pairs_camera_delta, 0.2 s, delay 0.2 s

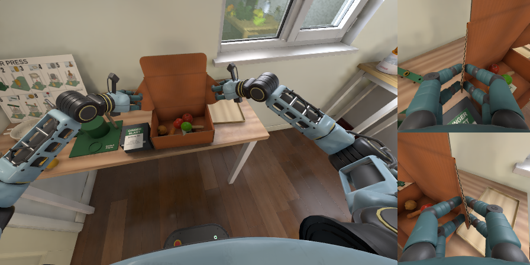R 78 -185 605, -54 -21 81, 76 -54 37, 0, tips 19 -10 129, 19 5 130, -19 11 129, -19 -3 129. L -248 -137 566, 32 -31 89, 92 34 -21, 0, tips 19 8 128, 19 -7 130, -19 -10 129, -19 4 129. Base. Camera 567, 0 -62 -78

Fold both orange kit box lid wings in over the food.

R: position x=-22 y=+15 z=-8 rotation rx=+2.2 ry=+9.5 rz=+16.1 thumb thumb_x=+0 thumb_y=+4 thumb_z=-1 index index_x=+0 index_y=-13 index_z=-7 middle middle_x=+0 middle_y=-9 middle_z=-4 ring ring_x=+0 ring_y=+12 ring_z=-7 | L: position x=+34 y=+12 z=-4 rotation rx=+3.0 ry=-10.6 rz=-16.3 thumb thumb_x=+0 thumb_y=-2 thumb_z=-1 index index_x=+0 index_y=+14 index_z=-6 middle middle_x=+0 middle_y=+8 middle_z=-3 ring ring_x=+0 ring_y=-12 ring_z=-7 | base forward=+0 left=+0 turn_left=+0.0
